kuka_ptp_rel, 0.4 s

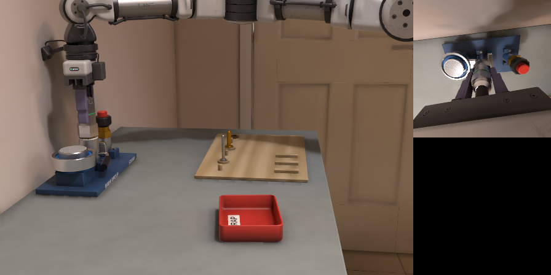R joints 24 95 -95 58 -83 88 -153, 901 57 136, 0 0 -100, 12 -99 0, 37. Torso joints 659. Base. Camera 474 1038 360, 16 -95 -26, -99 -16 -2

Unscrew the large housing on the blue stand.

PTP_REL {A1 0.04, A2 -0.04, A3 0.08, A4 0.13, A5 -0.17, A6 -0.03, A7 -4.63}
GRIP(54.5)
